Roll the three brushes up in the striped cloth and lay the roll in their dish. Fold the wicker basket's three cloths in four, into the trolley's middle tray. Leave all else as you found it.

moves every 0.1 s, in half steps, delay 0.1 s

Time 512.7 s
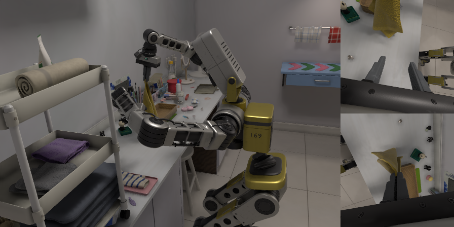C523 R467603602480598509409478536002e536580627 L463638556527576559592496462050e483607461

hold
hold
hold
hold
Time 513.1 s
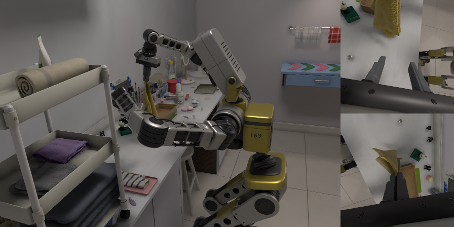C523 R467603602480598509409478536002e536580627 L463638556527576559592496462050e483607461

hold
hold
hold
hold
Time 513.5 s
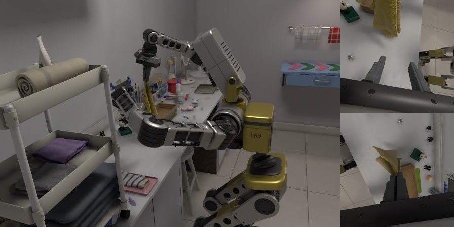C523 R467603602480598509409478536002e536580627 L463638556527576559592496462050e483607461

hold
hold
hold
hold
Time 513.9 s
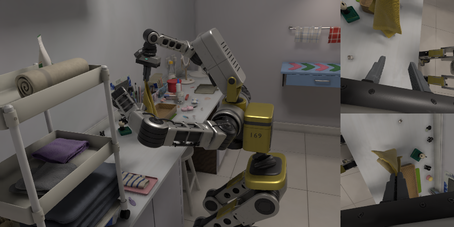C523 R467603602480598509409478536002e536580627 L463638556527576559592496462050e483607461

hold
hold
hold
hold
hold
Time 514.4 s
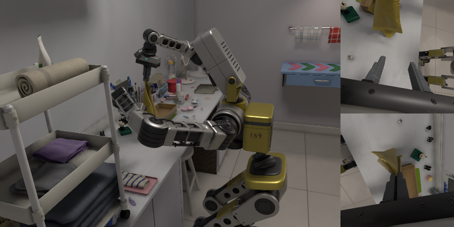C523 R467603602480598509409478536002e536580627 L463638556527576559592496462050e483607461

hold
hold
hold
hold
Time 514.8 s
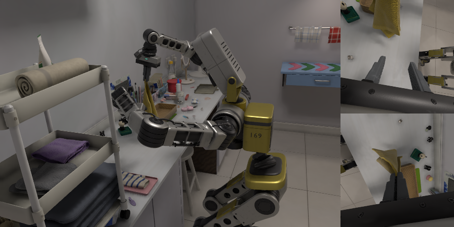C523 R467603602480598509409478536002e536580627 L463638556527576559592496462050e483607461

hold
hold
hold
hold
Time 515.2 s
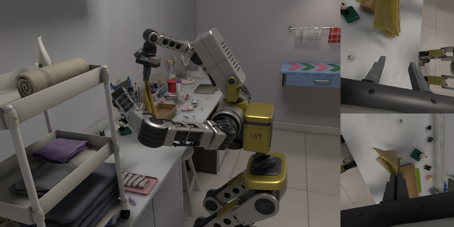C523 R467603602480598509409478536002e536580627 L463638556527576559592496462050e483607461

hold
hold
hold
hold
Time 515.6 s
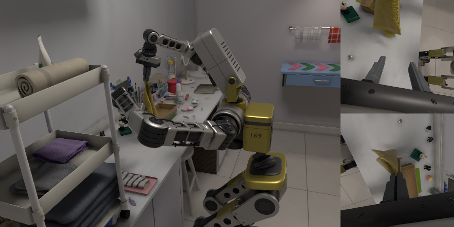C523 R467603602480598509409478536002e536580627 L463638556527576559592496462050e483607461

hold
hold
hold
hold
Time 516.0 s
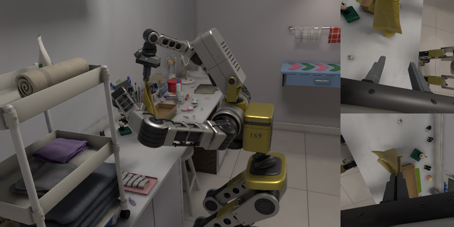C523 R467603602480598509409478536002e536580627 L463638556527576559592496462050e483607461

hold
hold
hold
hold
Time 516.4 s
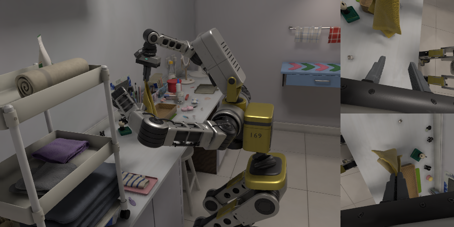C523 R467603602480598509409478536002e536580627 L463638556527576559592496462050e483607461

hold
hold
hold
hold
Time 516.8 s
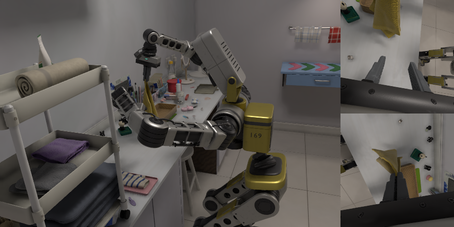C523 R467603602480598509409478536002e536580627 L463638556527576559592496462050e483607461

hold
hold
hold
L503504506501494501500
L509508511504488501500
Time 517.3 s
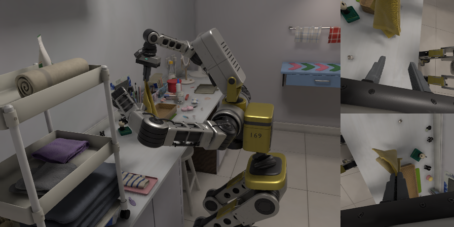C523 R467603602480598509409478536002e536580627 L463638556527576559592496462050e483607461

L513512518510484501500
L515514522513478501500e514502477
L516516524513476501500
L516514524514476503500
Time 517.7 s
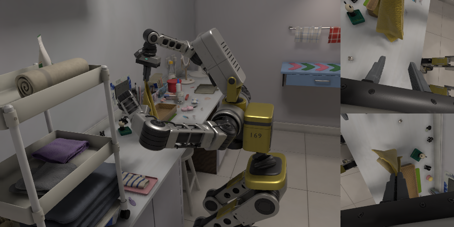C523 R467603602480598509409478536002e536579627 L466640560518573566597499474050e485608458

L515516525514476503500
L513516524514476503500
L515516522514476503500
L515516522513474501500
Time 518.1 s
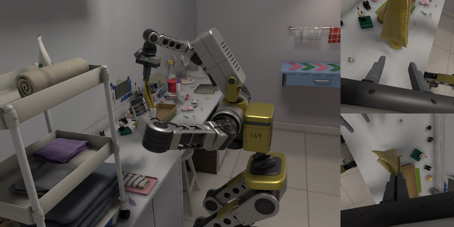C523 R467603602480598509409478536002e536579627 L469644565504565575600503492050e487608454

L515514522513474501500
L517514522513476501500
L516514521513478501500e502474516
L515514517510480501500e490500516
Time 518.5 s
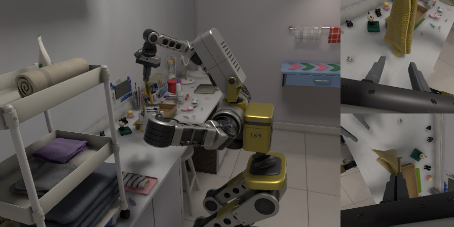C523 R467603602480598509409478536002e536579627 L473647570487558581599505512050e489603455

L513516518510480501500e475532515
L513514521513478501500e466552518
L510514521514476503500
L509514522514474503500
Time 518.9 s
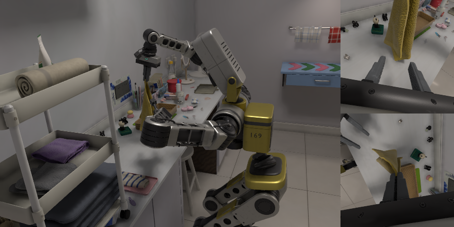C523 R467603602480598509409478536002e536580627 L476651575474551582596504528050e484608459

L505514524514474503500
L501516525514474503500
L498516523514478503500
L498514517511484503500
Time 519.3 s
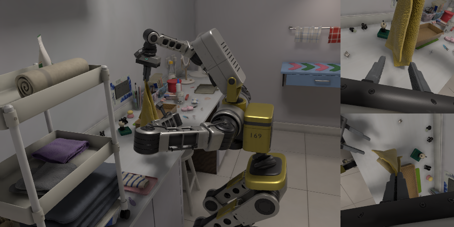C523 R467603602480598509409478536002e536580627 L477654580457541580589502546050e476618469

L497508511507490501500
hold
hold
hold
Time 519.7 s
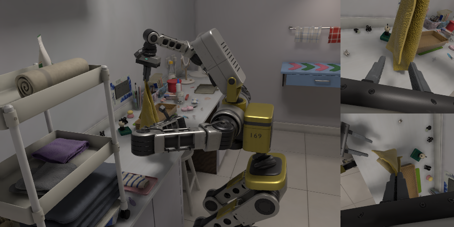C523 R467603602480598509409478536002e536580627 L477656582450536579584500553050e473623475

L496504504
L493506510
L490508516
L489510520e495498520
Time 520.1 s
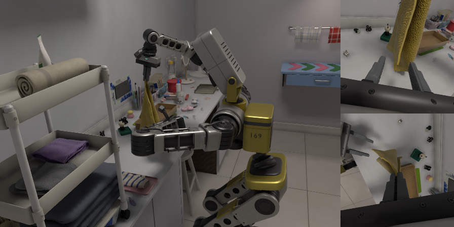C523 R467603602480598509409478536002e536580627 L476656583450536579584500554050e473624476

L485512522
L485510522
L489508517499498499500
L493506513
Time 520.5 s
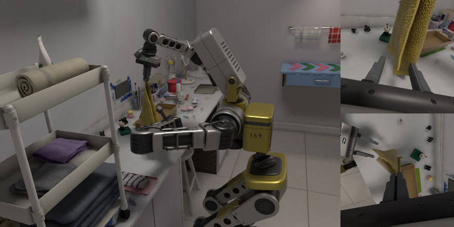C523 R467603602480598509409478536002e536580627 L473659588450536579585500553050e472624480

hold
hold
L500500500500500500478
hold
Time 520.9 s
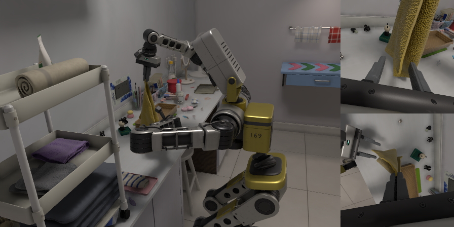C523 R467603602480598509409478536002e536580627 L472660590450537578584500554050e471625482

hold
hold
L500500500500500500472
hold
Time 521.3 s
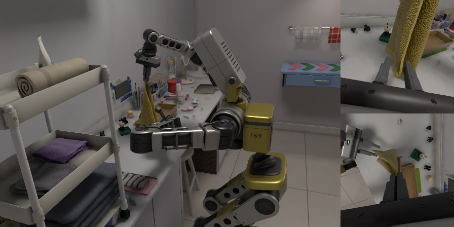C523 R467603602480598509409478536002e536580627 L472660590450537578584500554028e471625482

hold
hold
hold
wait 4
R503498500 L498498493496504502500
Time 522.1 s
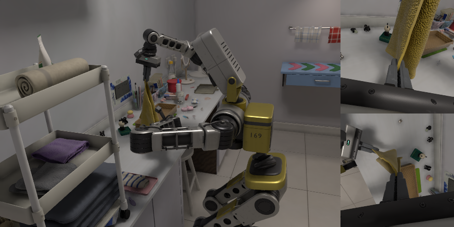C523 R467603602480598509409478536002e536580627 L472660590450537578584500554003e471625482

L498496487492506500500
R507498498500500497500 L498492479487508499500
R508500500498500496500 L497492475482512499500
R510500498e507494501 L495490470480514498500
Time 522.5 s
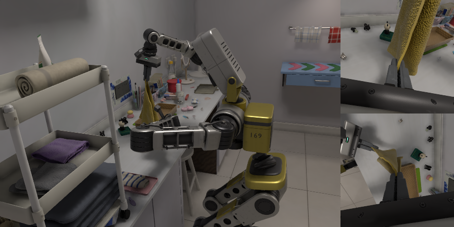C523 R468603602481598509409479536002e536579627 L472659587453541578586503551003e472621478

R511500500498500496500 L495490470480512498500
R511500500498500496500 L495488470482512499500
R510504501498500496500 L495488470482514499500
R511504503 L496488469480514498500
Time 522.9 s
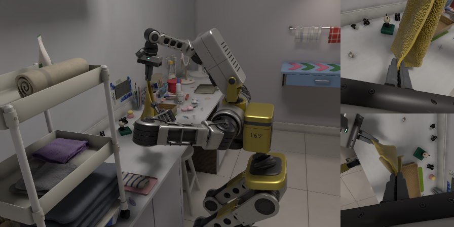C523 R470603601483598508409482536002e537579628 L471656581461553575591509541003e477611470

R511504503497500497500 L496486469480512498500e531448477
R510504501497500497500 L494484469482512499500e532452481
R510506501498500496500 L494484469482512499500
R513508501498500496500 L494484469482512499500
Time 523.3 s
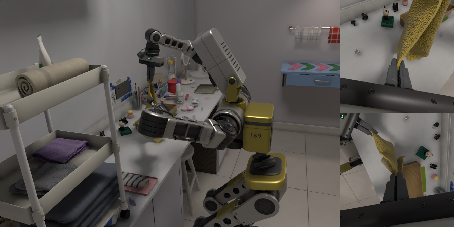C523 R472604602485599506408484536002e538579630 L470653574469564570594512531003e484600465

R513510501498500496500 L494482469480514498500
R513510501 L494480469480514498500
R513510501498500496500 L494480469482514499500
R513510501 L495480470482514499500
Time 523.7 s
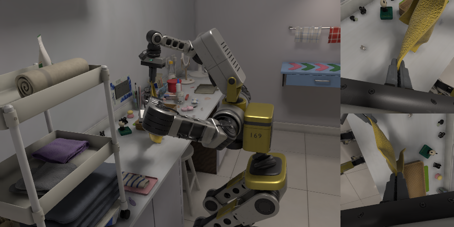C523 R475606602488599506408487536002e539580633 L468649567476574563597514520003e488597461

R511514500498500496500 L495478470479512499500
R511514500 L494476472479512499500
R513514498498500496500 L494476472480514498500
R511516497 L495476473482514499500
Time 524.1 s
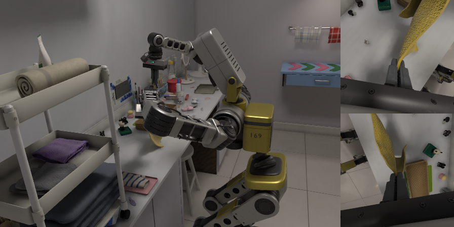C523 R478608602490599504408489537002e540580635 L467644560483583553599515508003e489597460

R511516497498500496500 L494474475482514499500e504482510
R511516497 L495474476482512499500
R510516493497500497500 L497474477480512498500
R508516491498500496500 L497474477480514498500
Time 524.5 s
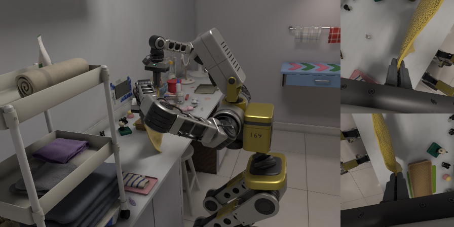C523 R480612602492600504407492537002e541581638 L466638554489590542599514496003e490594461

R508518491498500496500 L495474479482514499500
R508516491e503500503 L497474480482512499500
R510514490497500497500e504498501 L498474482482512499500
R508514488498500496500 L498474482482512499500
